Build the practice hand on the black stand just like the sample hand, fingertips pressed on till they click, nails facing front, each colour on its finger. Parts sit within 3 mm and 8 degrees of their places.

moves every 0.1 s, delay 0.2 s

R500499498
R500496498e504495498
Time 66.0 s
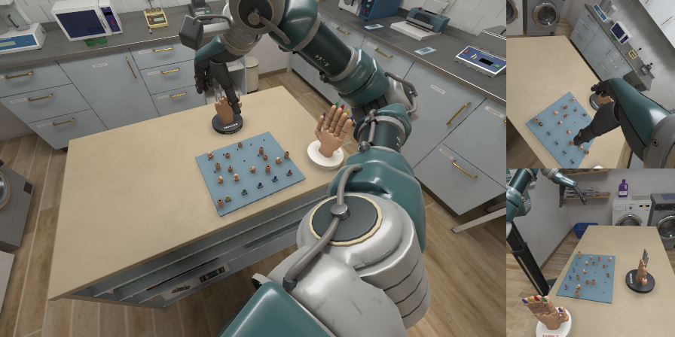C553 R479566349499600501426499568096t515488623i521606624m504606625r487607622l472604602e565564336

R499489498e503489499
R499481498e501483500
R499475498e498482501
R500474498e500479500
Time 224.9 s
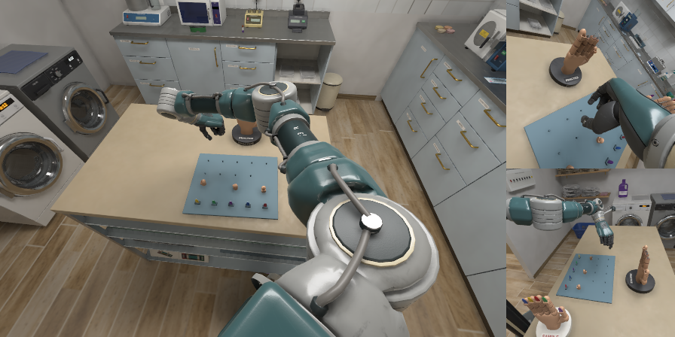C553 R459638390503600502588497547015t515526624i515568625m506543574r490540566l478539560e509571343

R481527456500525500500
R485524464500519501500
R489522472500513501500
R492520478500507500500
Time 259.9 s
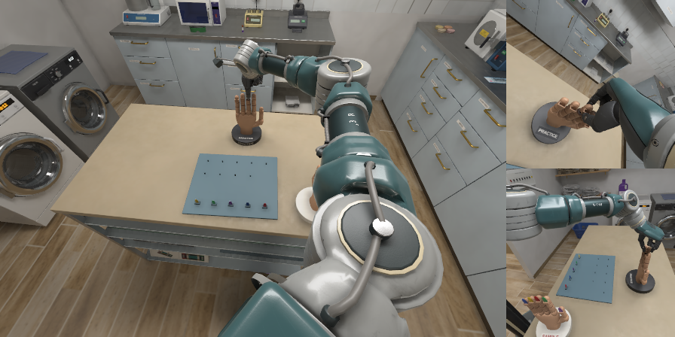C553 R492620437500600505508495600006t516531624i516560626m507545563r489543556l478542551e543559345

R500513498
R500514498
hold
Rt503531487
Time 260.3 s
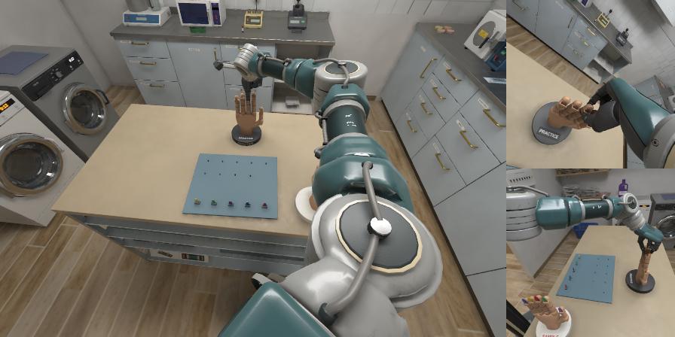C553 R492621438500600505508495600006t516532624i516560626m507545563r489543556l478542551e542560346

R501506498
R501502498
R501501498
R501499498
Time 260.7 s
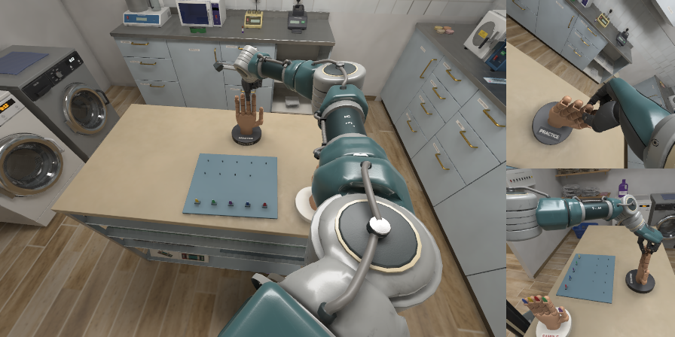C553 R491622438500600505508495600006t516531624i516559626m507545563r489543556l478542551e542560346

hold
hold
R501500498t502524491i504476489
Rt501508498i502491497
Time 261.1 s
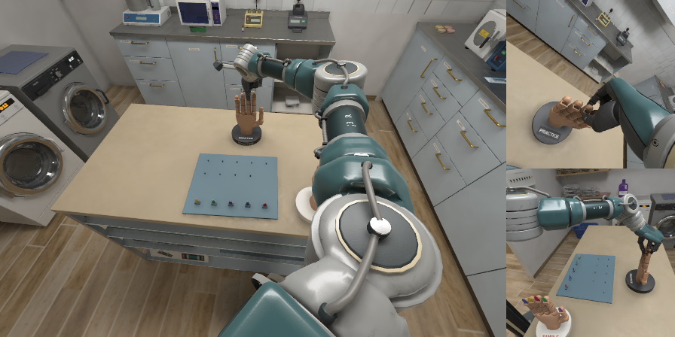C553 R492622437500600505508495600006t515531624i516559626m507545563r489543556l478542551e543560345

Rt500499500i499500500
R500501498t500499500i498501500
Rt501499500i499502500
Rt501499500i499502500
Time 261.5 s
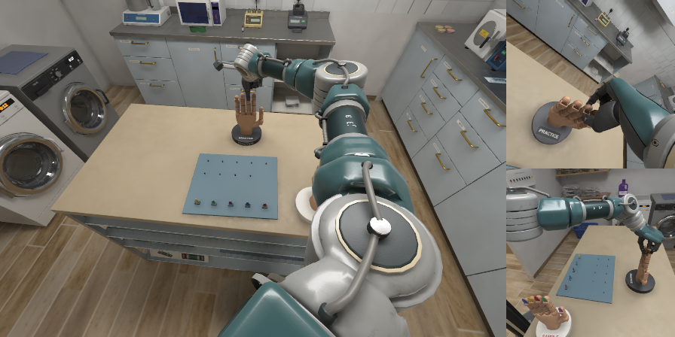C553 R492622437500600505508495600008t515529624i517560626m507545563r489543556l478542551e543560345

Rt500495499i498507499m500500502r500499501l500499501
Rt500495500r500499502l500500503
Rt500497500i500504499m500499507r500498506l500499503
Rt500501500i500501500m500499504r500499504l501498506
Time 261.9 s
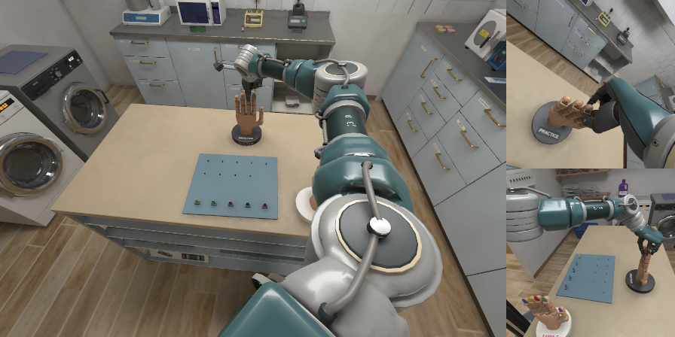C553 R492622437500600505508495600015t515525624i515565625m507545564r490542556l478541552e543560345

Rt500502500m500498505
R500498497500499500500t500504500i500496500m499500506r500500505l501499505
R499498498500497500500
R498497498501496500500t499503500i500495500
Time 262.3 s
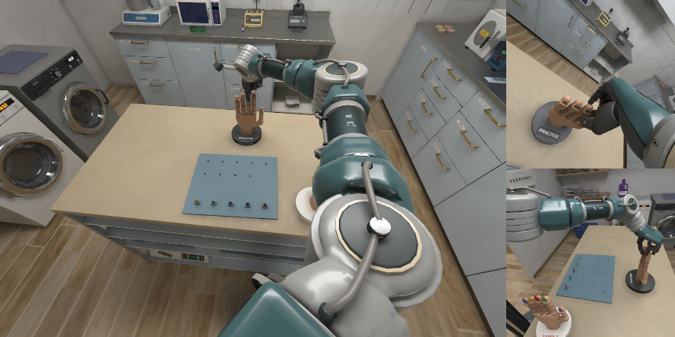C553 R492622437500600505508495600016t515525624i515568625m507543569r490541561l478539557e543560345

R498497498501496500500t499503500i500496500
R499498498500497500500i500496500
R500499498500498500500t500499500i500495500
R500499498i501495500
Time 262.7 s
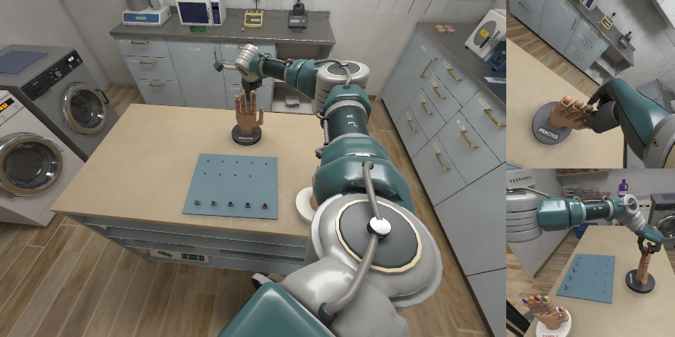C553 R491622437500600505504495600010t515528624i515563625m506543574r490541565l479539560e544560344

Rt501506499i501495498l500500499
Rt502519495i503483493m500500497r500500498l500500497
Rt503530489i505474487r500500497l501500497
Rt504531487i506472485m500500497
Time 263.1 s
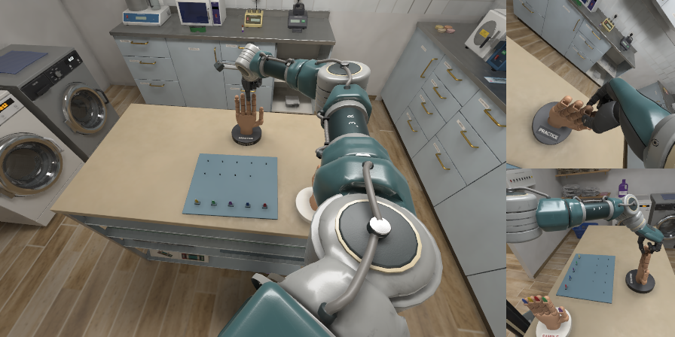C553 R491622437500600505502495600008t515529624i516559625m506544574r490541565l478539560e544560344

Rt504531487i506471485m500500497r500500497l501501497
Rm500500497
Rm500500497r500500497l500500498
R500499498500502500500m500500497r500501497l500500498
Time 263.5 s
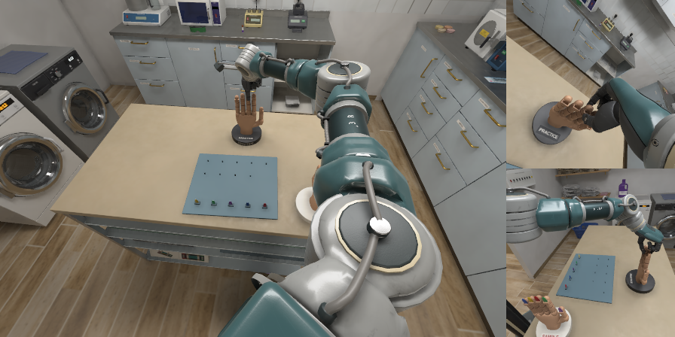C553 R491622437500600505502495600006t515530624i516559625m506544571r490540562l479539556e544560344

R500499498500505500500
R500499498500505500500m500500497r500501497l500501498
R500499498500505500500
Ri506471486m500500497r500501498l500501498
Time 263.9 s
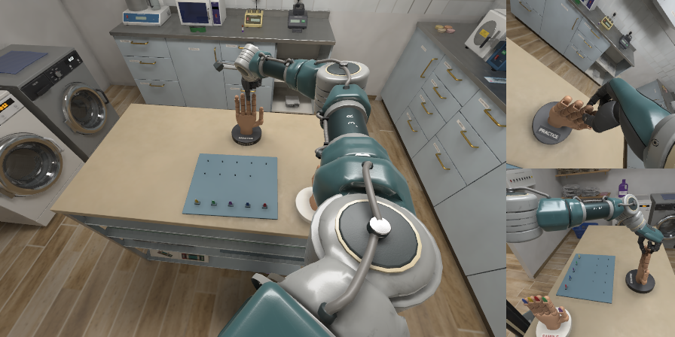C553 R491622437500600505505495600006t514530624i516559625m506544567r490541559l479540553e543560345

R500500498
R500502497
R500505497
R500505498
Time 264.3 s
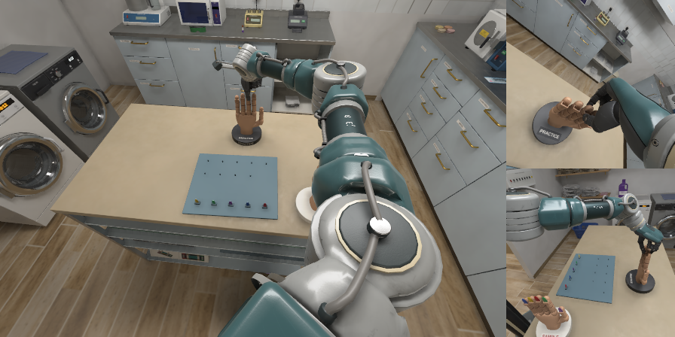C553 R491622437500600505509495599006t514531624i516559625m506544564r490542556l478541551e542560345

hold
R500503498
R500502498
R500501498
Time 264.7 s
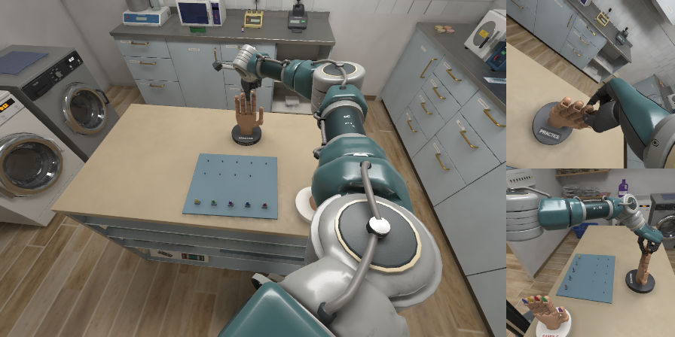C553 R491622437500600505509495599006t514531624i516559625m506544563r490542556l478541551e542561346

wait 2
R500502498t503516495i503485494
Rt500501500i500499500
Rt500499500i500501500
Rt500499500i499501500
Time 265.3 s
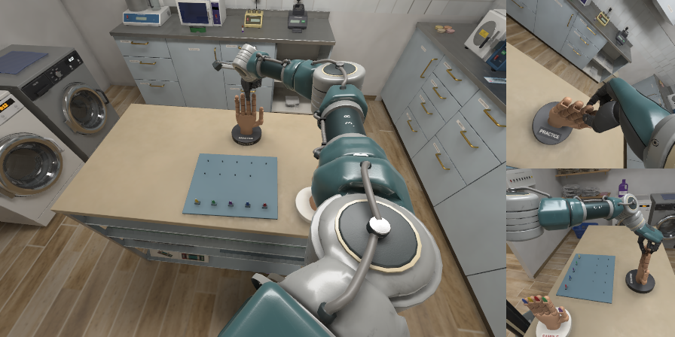C553 R491622437500600505509495599007t514530624i516559625m506544563r490542556l478541551e542560345

R500502497t500499500i499502500
Rt500498500i499502500
Rt501496500i500506500m500500502r500500503l500500502
Rt501497500m500499507r500499504l500499503
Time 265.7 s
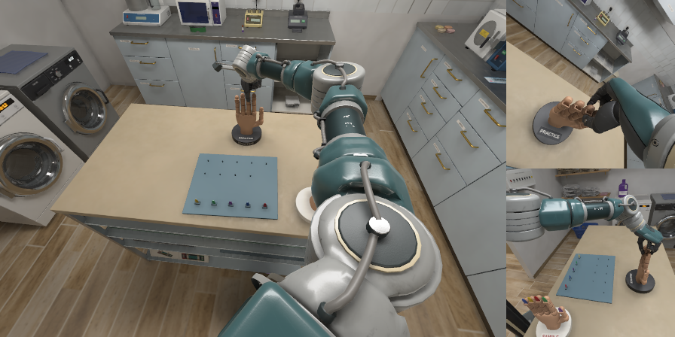C553 R491623437500600505509495599011t513527624i515562625m506544563r490542556l478541551e542561345

Rt501500500r500497504l501498506
Rt501501500m500500503r500499505
Rm500500502r500500504l500500503
R500496498t501502500i500498500m500500505r500500504l500500503
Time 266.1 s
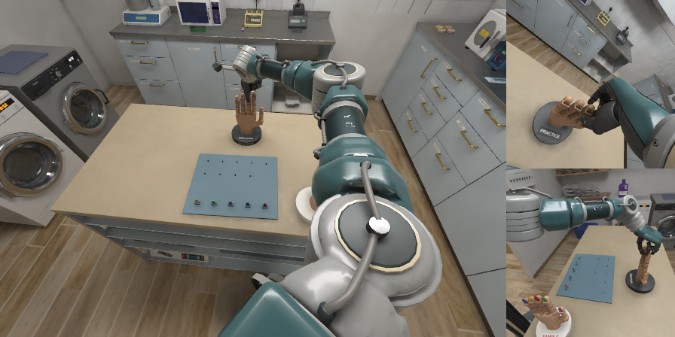C553 R491623437500600505509495599015t514525624i515568625m506543570r490540561l478539556e542561345

R500490498t501507499i501493499m500500503r500500502l501500501e498496501
R500479497t500502500i500498500m500501503r500500502l501500501e501491500
R500467494t500507498i500493498m500501499r500500499l500500499e504488500
R499462487t500498500i499503500m500500501r500500501l500500501e509487499
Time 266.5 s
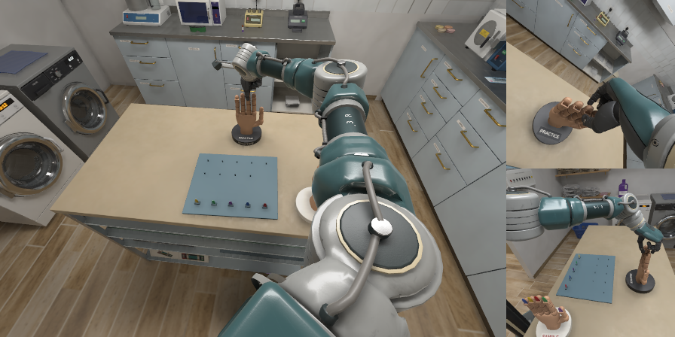C553 R491620437501600505509495599010t515529624i516564625m506543573r490540565l479539559e542559345

R496467478t500497501m500500501
R495480467
R492497455
R491512446
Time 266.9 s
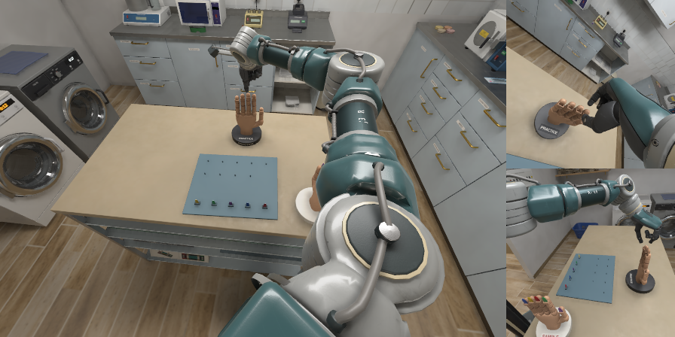C553 R490608431500600505509495599012t515528624i515565625m506544574r490540566l479539560e547555344

R490522440500501500500
R490528439
R490531439
R491532440499501499500
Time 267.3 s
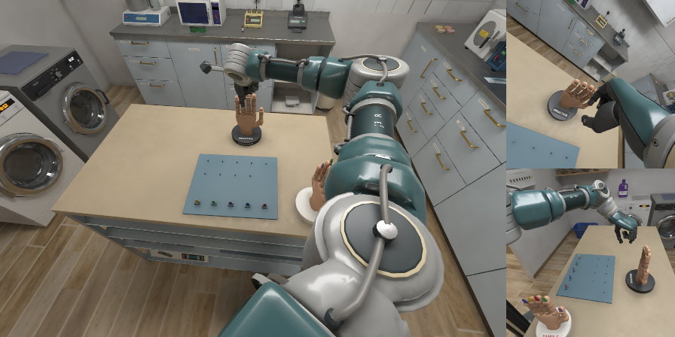C553 R486614407500600506510494599013t515527624i515566625m506544574r490540566l479539560e559556340

R491532439e502505499
R490532440500501500500e498504501
R490531440e494508502
R490531440e490513503
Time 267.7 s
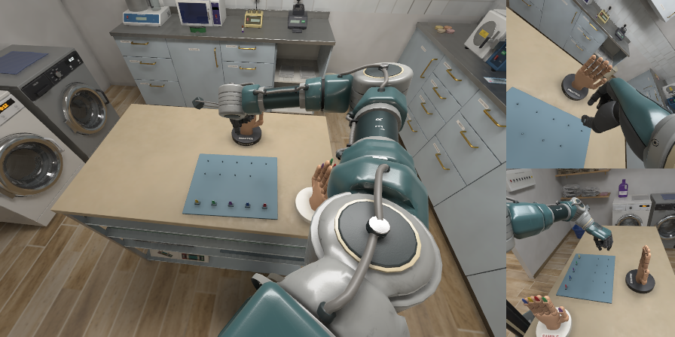C553 R484625387501600506511494599013t515527624i515566625m506544574r490540566l479539560e560558339

R491531440499501499500e485514505
R491531441500501499500e479514507
R490532442e475518507
R491532446
